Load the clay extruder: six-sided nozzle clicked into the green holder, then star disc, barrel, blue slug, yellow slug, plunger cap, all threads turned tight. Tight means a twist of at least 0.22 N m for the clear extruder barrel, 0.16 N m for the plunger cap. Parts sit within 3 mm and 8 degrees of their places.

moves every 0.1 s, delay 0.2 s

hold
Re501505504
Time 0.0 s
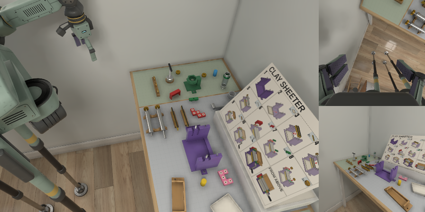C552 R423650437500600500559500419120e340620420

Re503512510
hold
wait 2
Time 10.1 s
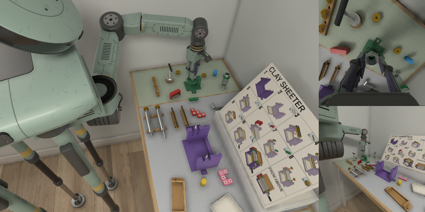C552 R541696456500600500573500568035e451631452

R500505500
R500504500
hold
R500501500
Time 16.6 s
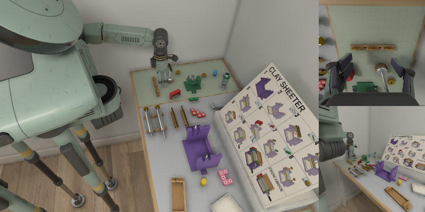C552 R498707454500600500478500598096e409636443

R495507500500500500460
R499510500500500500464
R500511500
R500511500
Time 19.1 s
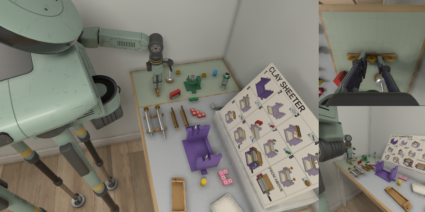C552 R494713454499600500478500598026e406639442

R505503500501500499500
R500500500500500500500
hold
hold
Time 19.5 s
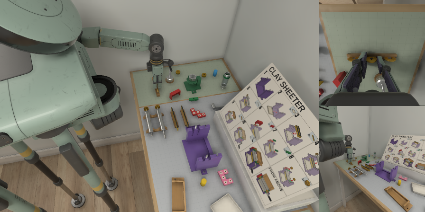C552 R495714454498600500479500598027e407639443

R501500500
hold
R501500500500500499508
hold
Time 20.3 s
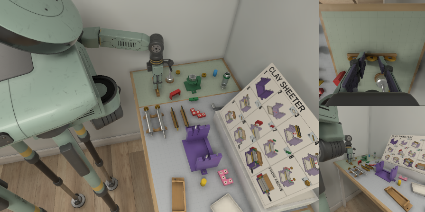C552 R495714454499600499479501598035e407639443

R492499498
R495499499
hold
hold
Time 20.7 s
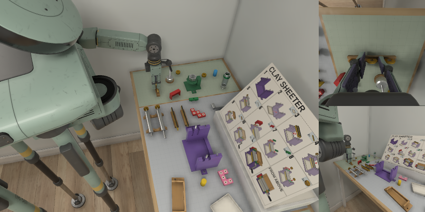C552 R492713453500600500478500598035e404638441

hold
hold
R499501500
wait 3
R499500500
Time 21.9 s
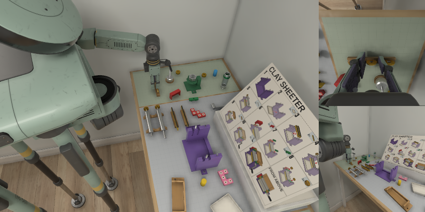C552 R492713453501600500479500598035e403639440

hold
hold
R500500500500500500491
hold
hold
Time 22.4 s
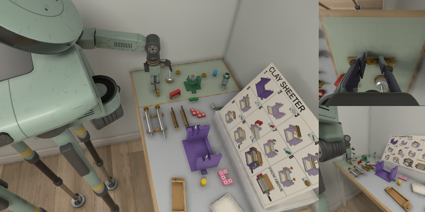C552 R492713453501600500478500598034e403639440

hold
R500499500
R500497500
R500495500
R500495500
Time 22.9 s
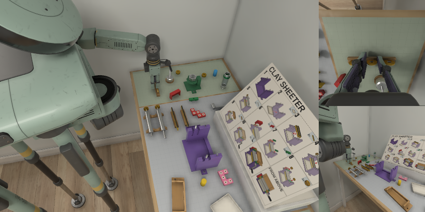C552 R492713453501600500478500598028e403638440

R499496500
R496498500
R494499499
R493500498
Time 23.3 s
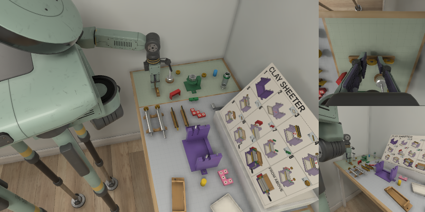C552 R491711453501600500478500598028e402638440

R493501499
R495503499
R499504500
R502503500
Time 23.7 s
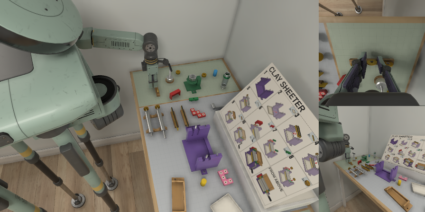C552 R489711452501600500478500598028e400638438

R504501501
R505501501
R505501501
R504501501
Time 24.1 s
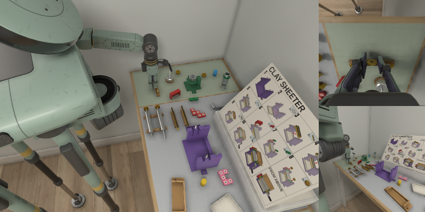C552 R489712452501600500478500598028e400638439

R504502501
R504503501
R503503500
R502502500
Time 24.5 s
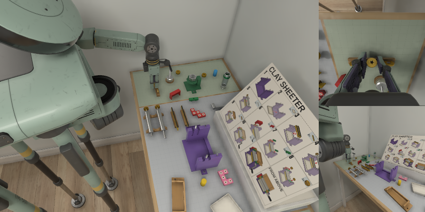C552 R491713453500600500478500598029e403639440

R502502500
R503502501
R504501501
hold
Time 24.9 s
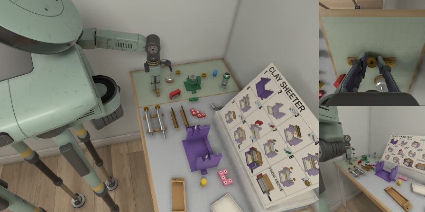C552 R492714453500600500478500598028e404639441

hold
hold
R500486500
R500470500
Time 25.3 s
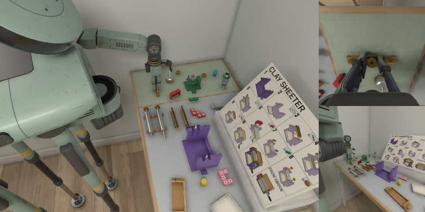C552 R493714453501600500478500598028e404639441

R503455500
R510448500
R527455501
R544467501
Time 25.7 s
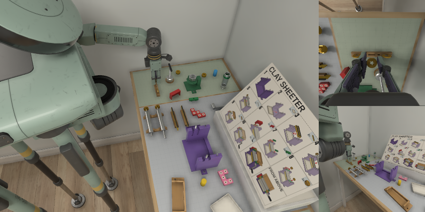C552 R494700453501600500478500598028e405631439

R555482501
R560493501
R561501501
R559506501
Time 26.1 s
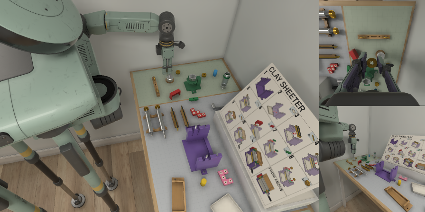C552 R513687454500600500479500598028e426625447

R549512501
R534517501
R519519501
R508517500
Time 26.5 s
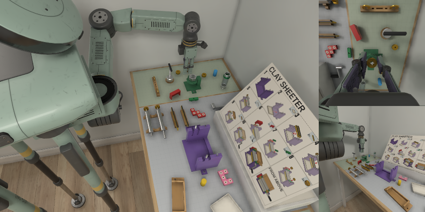C552 R534690455500600499479501598028e444627451

R502510500
hold
hold
hold
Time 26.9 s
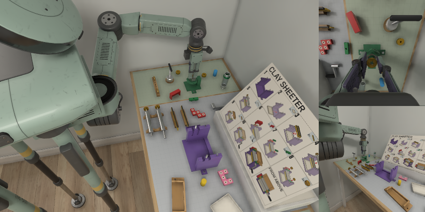C552 R539696455500600500478500598028e449630452

hold
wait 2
R500505500
R500508500
R500508500
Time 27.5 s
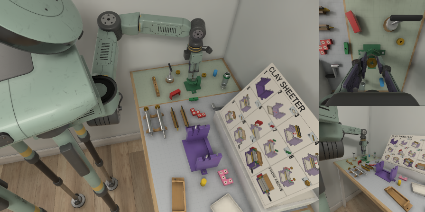C552 R539696455501600500478500598028e449630452

R500505500
hold
hold
hold
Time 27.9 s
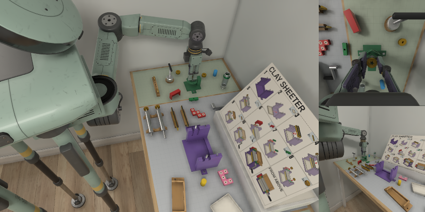C552 R539699455501600500478500598028e449631452

R500500500500500500508
hold
hold
hold
hold
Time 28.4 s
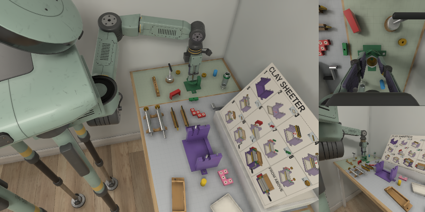C552 R539699455501600500478500598036e449631452

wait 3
R504488500500492500520
R510478500500483500500
R525477498500476500500
R541482497500471500500
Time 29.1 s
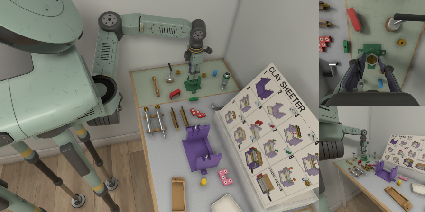C552 R541694455501600500467500594044e451629451

R551489496500469501500
R552495497500469500500
R554497497501468499500
R551498497501468500500
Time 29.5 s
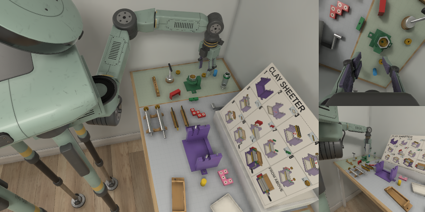C552 R558689454500600499433500574056e465626449

R543498497501469500500
R533499498501470499500
R524499499501475499500
R517500499500482499500
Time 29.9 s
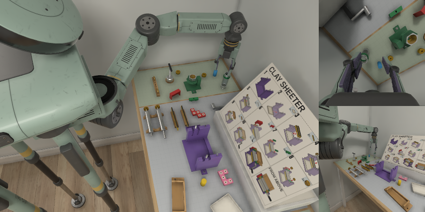C552 R579688454499600500406499535056e488627442

R509501500500490499500
hold
hold
hold
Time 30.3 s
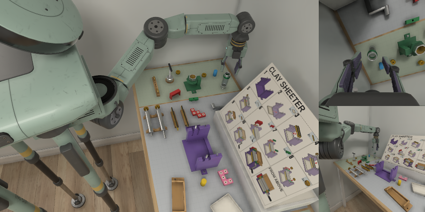C552 R585688453500600500401500513056e496628439

hold
R499507500
R499516501
R499524501
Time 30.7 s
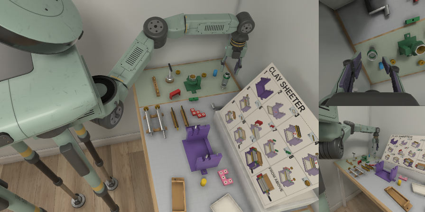C552 R585689453500600500401500513056e495629439

R500527500
R500522500
R500515500
R500507500
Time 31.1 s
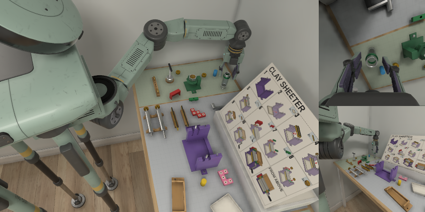C552 R584699454500600500401500513056e495633441

hold
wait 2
R500500499500500500471
hold
hold
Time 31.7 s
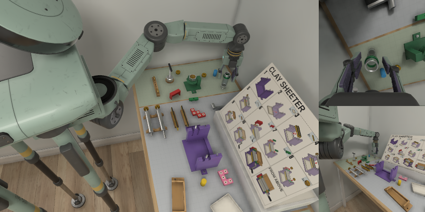C552 R584701454500600500401500513056e495634441

hold
hold
hold
hold
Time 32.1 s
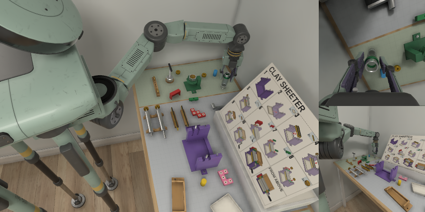C552 R584701453500600500401500513037e495634441

hold
R500493500500500500495
R500482500
R498468501500493500500
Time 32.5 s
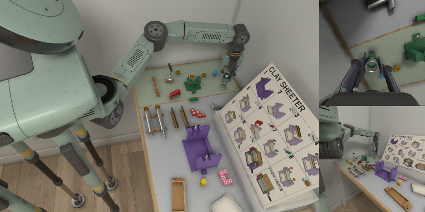C552 R584701453500600500401500513032e495633441

R495456501500481500500
R484456501500472501500
R469464502500468501500e470485510
R456478504500468500500e456496521
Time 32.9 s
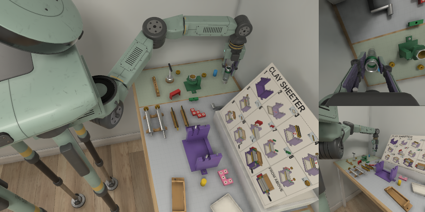C552 R583689454500600500400500501031e494628439

R449490505499468500500e450503523
R449497504499469501500e450503518
R448501503499469501500e450500513
R453503503499470501500e454505511
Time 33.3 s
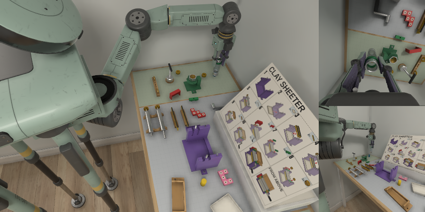C552 R563678455500600500414501449031e471624447

R461505503499469500500e462506508
R473507502500472500500e474501503
R482508501500478501500
R491506501499487501500
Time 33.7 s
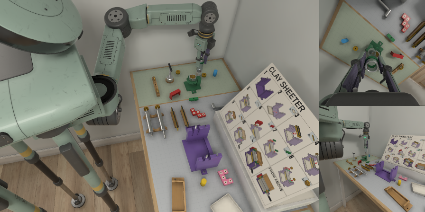C552 R547679455500600500441500419031e456625450

R496503501499494500500
R499501500500499500500
hold
hold
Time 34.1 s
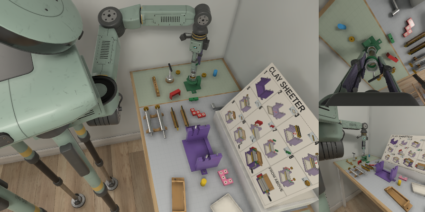C552 R541681456500600500461500408031e451624450

R500501500
R501503500
R501504500
R500505500
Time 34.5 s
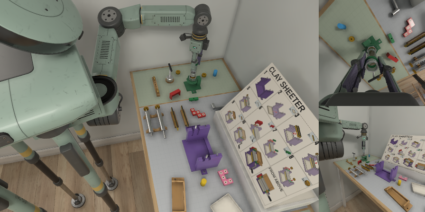C552 R541681456500600500460500408031e452624450

R500505500
R500506500
R500506500
R500505500
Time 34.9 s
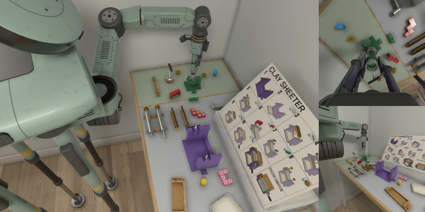C552 R542683456500600500460500408031e452625450

R500505500
R500505500
R500504500
hold
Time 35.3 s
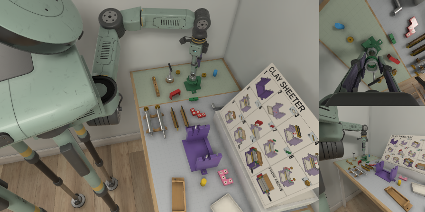C552 R542686456500600500460500408031e452626451

hold
R500502500500524500500
R500502500500548500500
R500502500500558500500
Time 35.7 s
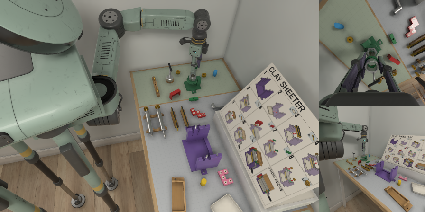C552 R542686456500600500448500414031e452627451

R500502500500559500500
R500502500500559500500
R500502500500560500500e501517505
R500501500500558500500
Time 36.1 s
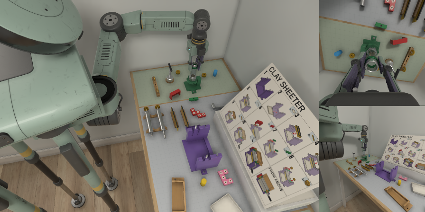C552 R542686456500600501401500484031e452632453

R500501500499560500500
R500501500499559500500
R500501499500558500500
R500501499500558500500
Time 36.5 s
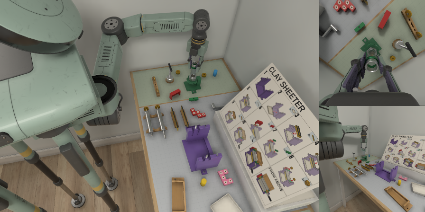C552 R542687456500600500417500556031e452637454

R500501500500558500500
R500501500500558500500
R500501500500558500500e500496499
R500501499500558500500
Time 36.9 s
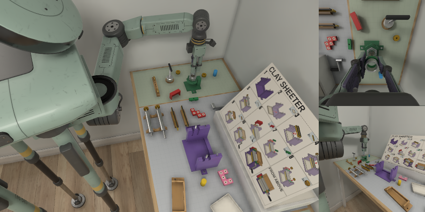C552 R542687456501600500500500600031e452642455

R500501499500559500500
R500501499500558501500
R500501499500559501500e501494499
R500501500500558500500
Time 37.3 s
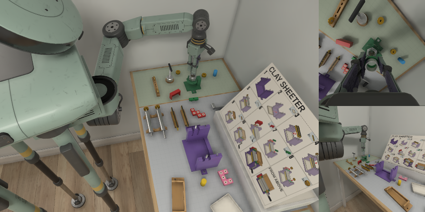C552 R542687456500600500576500564031e453642455

R500501500500558500500
R500501500500559500500
R500500499500559500500e500496499
R500500499500559500500e499490498
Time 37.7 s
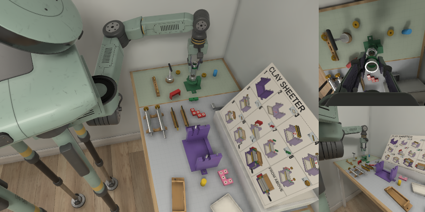C552 R542687456500600500600500494031e453641455

R500500500500557500500
R500500500500557500500
R500500500500554500500
R500500500500534500500
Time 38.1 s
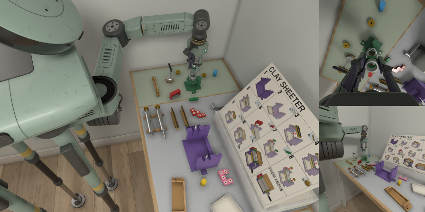C552 R542687456500600500560500420031e453640454

R500500500500513500500
hold
hold
R500500500500494500510
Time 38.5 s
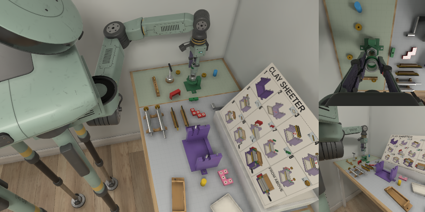C552 R542687456500600500523500403031e453643455

R500500500500484500508
R500500500500467500500
R500500500500451500500
R500500500500444500500
